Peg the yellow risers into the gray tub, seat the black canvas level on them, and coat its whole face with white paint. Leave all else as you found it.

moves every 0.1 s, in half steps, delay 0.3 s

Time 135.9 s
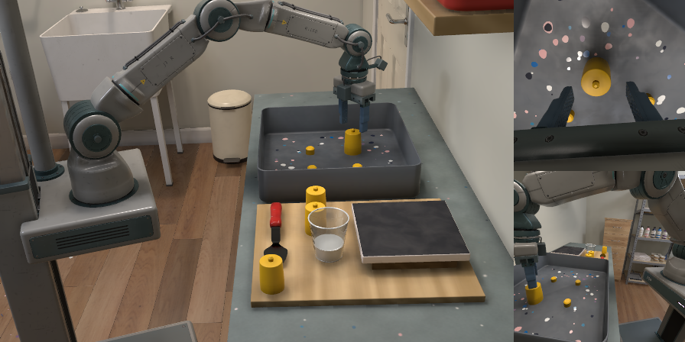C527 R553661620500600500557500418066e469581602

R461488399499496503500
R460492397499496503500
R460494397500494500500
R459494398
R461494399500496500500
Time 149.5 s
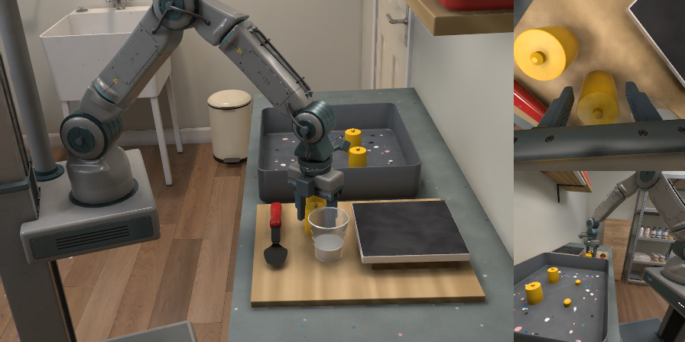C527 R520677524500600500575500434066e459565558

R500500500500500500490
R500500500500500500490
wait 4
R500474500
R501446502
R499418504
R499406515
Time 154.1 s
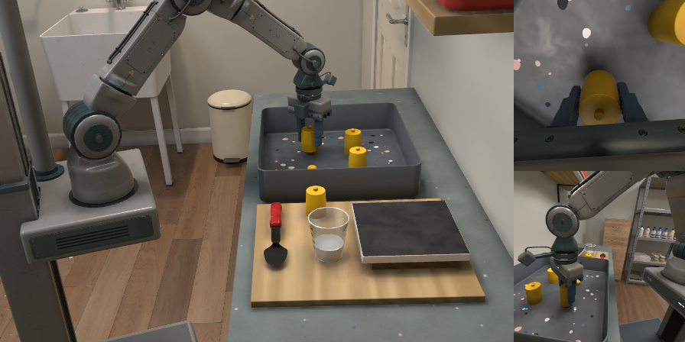C527 R525677625500600500575500434045e457568603

hold
R499504498499500503521
R499498498
R502476499500500500500
R500448500
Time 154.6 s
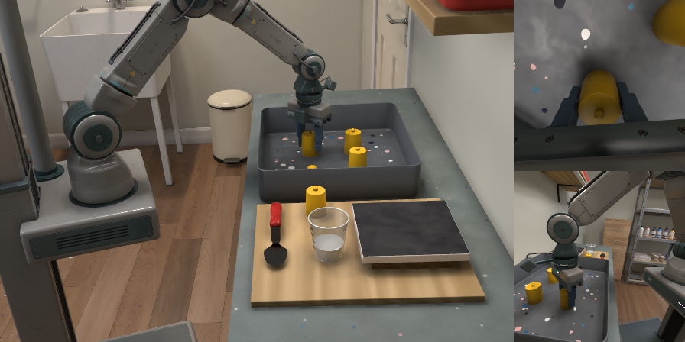C527 R525680625500600500575500434045e458569603

R499422498
R500410489
R498420460
R497442429500502500500
R498470407
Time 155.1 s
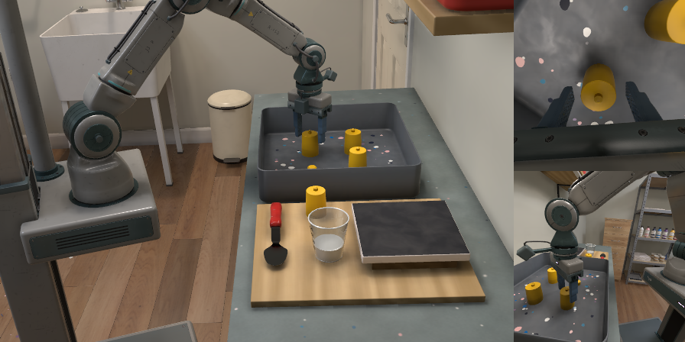C527 R525668625500600500575500434066e453563600

R497490399e487482464
R498500394
R496500395500502500500
R496500395
R498500394
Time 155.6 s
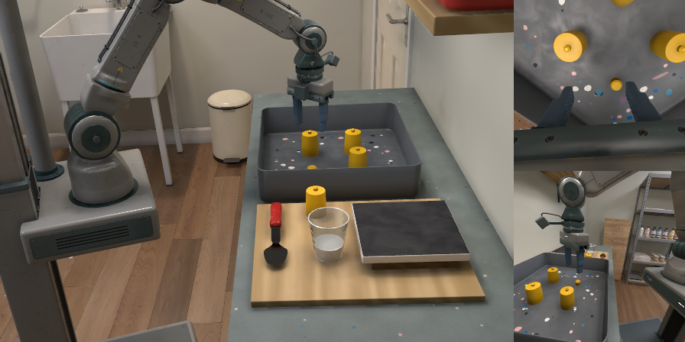C527 R524658604500600500575500433066e448557590

R498500394498502501500
R498500394
R496500395500502500500
R496500395
R496500395
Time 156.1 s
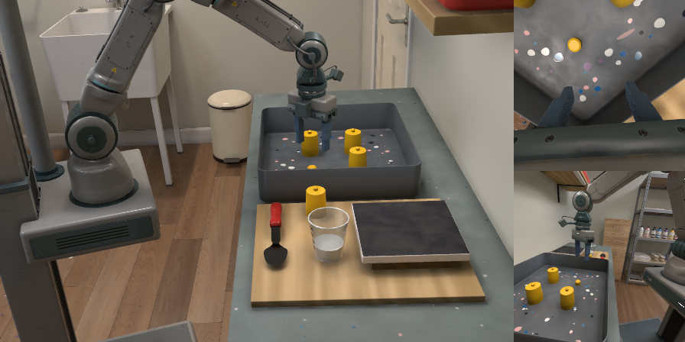C527 R523658575500600500573500432066e447555579

R497500399499502498500
R499500415
R499500439
R499500468
hold
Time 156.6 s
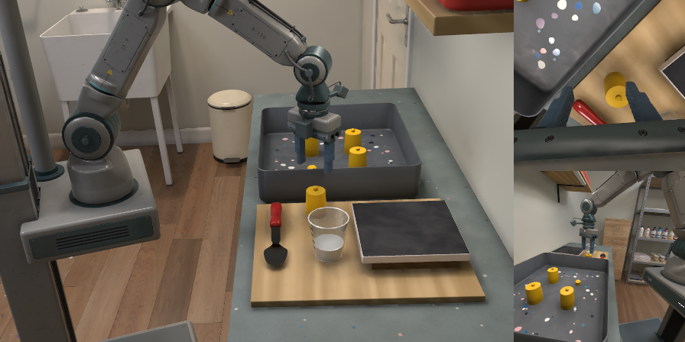C527 R522658548500600501572500431066e448556569

hold
hold
R500500500
R500504500
R500526500
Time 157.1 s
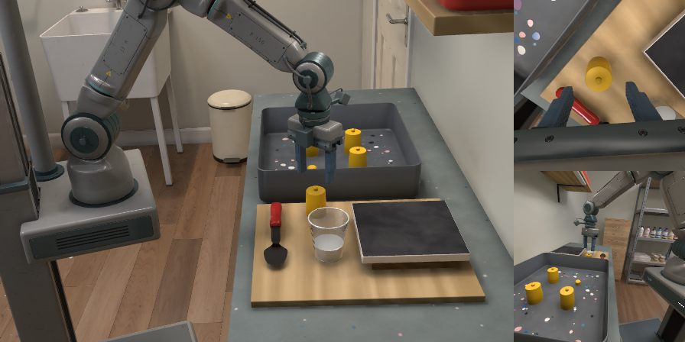C527 R522658542500600500572500431066e449556567

R500550500
R502570499
R500578500
R501572502
R500558500
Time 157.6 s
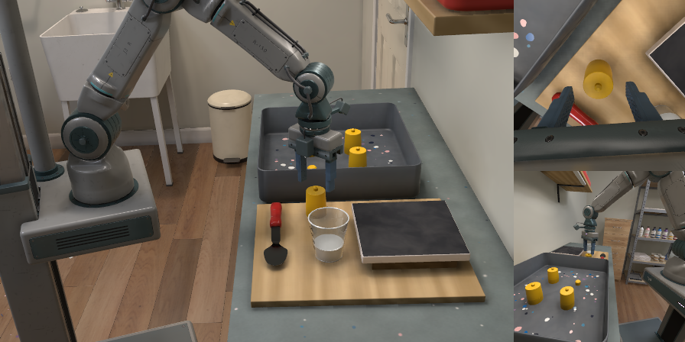C527 R522667542500600500572500431066e453559566

R500534500
hold
R500500500
R498498501500500500460
R500500500500500500460
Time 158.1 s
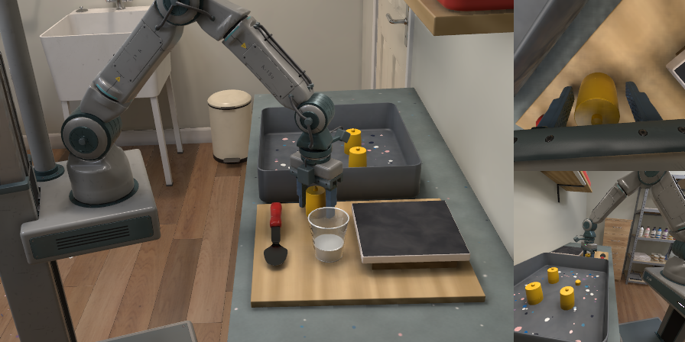C527 R522680542500600500572500431066e459564565

R500500500500500500460
R500500500500500500490
R500500500500500500490
R500500500500500500490
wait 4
R500474500
R500446500
R499418504e466470517
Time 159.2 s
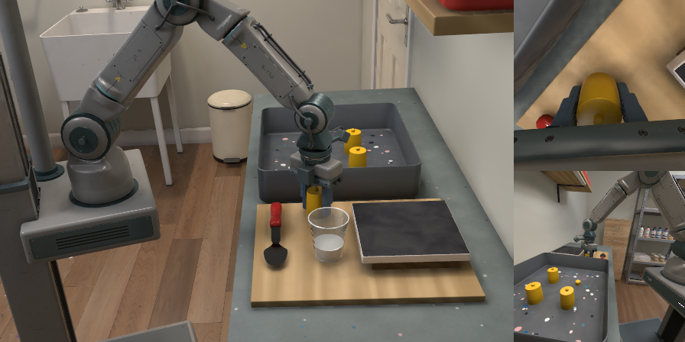C527 R522679542500600500572500431044e459564565

R501406515
R503420548
R502446580
R504474605
R504490611
